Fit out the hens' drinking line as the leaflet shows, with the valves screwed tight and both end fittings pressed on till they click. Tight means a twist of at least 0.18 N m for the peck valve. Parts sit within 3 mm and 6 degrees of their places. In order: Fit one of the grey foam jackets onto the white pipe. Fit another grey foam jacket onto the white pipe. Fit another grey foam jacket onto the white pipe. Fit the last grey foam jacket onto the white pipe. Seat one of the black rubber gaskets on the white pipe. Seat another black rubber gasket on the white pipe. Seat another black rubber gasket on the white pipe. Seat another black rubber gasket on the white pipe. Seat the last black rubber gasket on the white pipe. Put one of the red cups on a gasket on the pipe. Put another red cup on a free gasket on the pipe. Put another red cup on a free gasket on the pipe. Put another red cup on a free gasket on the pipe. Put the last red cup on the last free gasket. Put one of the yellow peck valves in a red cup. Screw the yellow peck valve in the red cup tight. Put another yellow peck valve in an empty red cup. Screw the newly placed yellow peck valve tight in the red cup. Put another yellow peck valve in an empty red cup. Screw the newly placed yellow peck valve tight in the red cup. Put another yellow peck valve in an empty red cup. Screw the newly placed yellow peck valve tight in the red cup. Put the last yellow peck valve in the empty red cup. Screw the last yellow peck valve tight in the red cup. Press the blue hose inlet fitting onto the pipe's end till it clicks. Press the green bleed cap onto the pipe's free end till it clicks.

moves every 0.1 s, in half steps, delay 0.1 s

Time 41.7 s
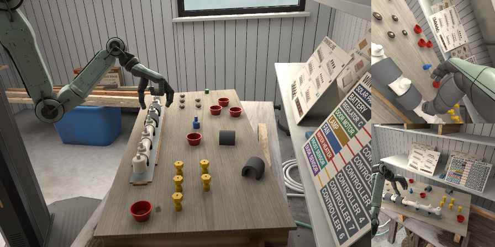C526 R469603513505593463599499511075t519509649i531603650m508603650r487548580e368596502

R555498473504466499500
R552504476504464499500
R552506476504464501500
R551506474504466501500
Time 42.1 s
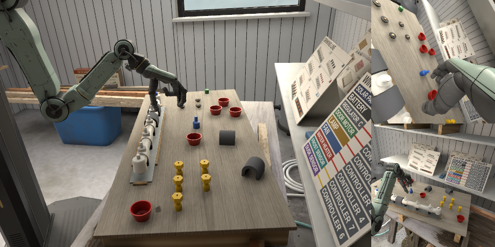C526 R482603508513594468593500537075t519509649i531603650m508603650r487548580e376595501

R551508474504466501500
R551508474504466501500
R551506474504466501500
R552506476504466501500
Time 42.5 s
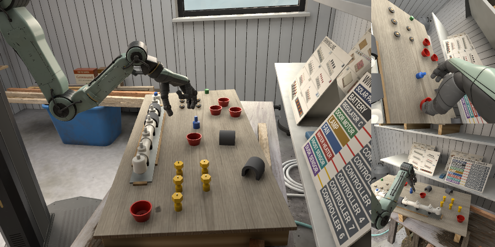C526 R494605502519595475580500560075t519509649i531603650m508603650r487548580e386593498

R554506475504466501500
R553506473503466503500
R553506473503466503500
R551508474503466503500
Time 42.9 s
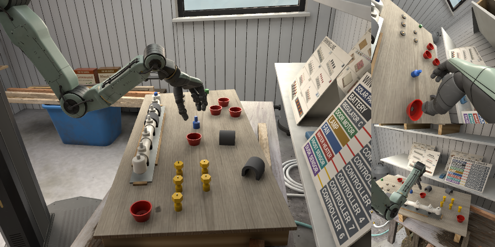C526 R506607497522596483561500579075t519509649i531603650m508603650r487548580e401588493

R552506476503466503500
R552506476503468503500
R553508473503468503500
R550510476500472502500
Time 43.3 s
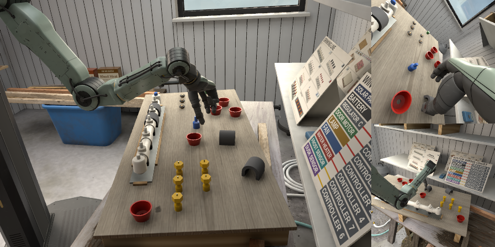C526 R518609492522597491538500592075t519509649i531603650m508603650r487548580e416579486

R548510479500478502500
R546512479500482502500
R546514479500486500500
R543526480500492500500
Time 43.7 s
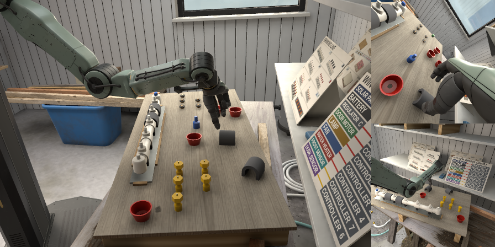C526 R529611487521598496521500598075t519509649i531603650m508603650r487548580e431567481

R533528484500496500500
R517516492
hold
hold
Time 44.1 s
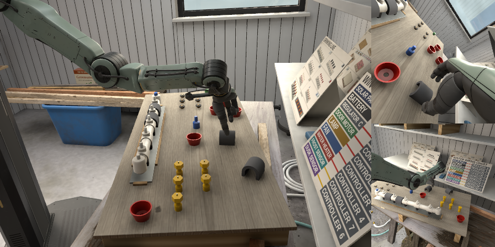C526 R535616484521598497518499598075t519509649i531603650m508603650r487548580e439557478

hold
R500528500t500504500i500497500m500497500
R500552502t500506500i500495500m500495500
R498552502i500495500m500495500
